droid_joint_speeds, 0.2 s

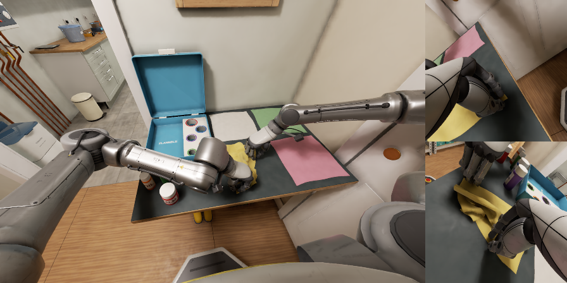R joints 71 85 -86 126 111 -43 -47, 487 -291 23, 0 -7 -100, 3 100 -7, 5, tips 17 40 135, 25 61 136, 7 61 136, -12 62 132. L joints 73 22 -84 128 52 -60 33, 359 -158 22, 0 6 -100, 3 100 6, 5, tips 17 -40 135, 25 -61 135, 7 -61 136, -12 -62 131. Torso joints 685. Base. Head -12 46. Camera 134 -19 535, 68 -14 -72, -20 -98 0

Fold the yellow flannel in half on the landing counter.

[-0.05, -0.04, -0.02, -0.02, -0.05, 0.04, 0.00, 0.95, 0.000, 0.000, 0.000, 0.000, 0.000, 0.000, 0.000, 0.000, 0.000, 0.000, 0.000, 0.000, -0.04, -0.01, -0.04, -0.02, -0.05, 0.01, -0.01, 0.95, 0.000, 0.000, 0.000, 0.000, 0.000, 0.000, 0.000, 0.000, 0.000, 0.000, 0.000, 0.000, 0.000, 0.000, 0.000, 0.00, 0.00, 0.00]
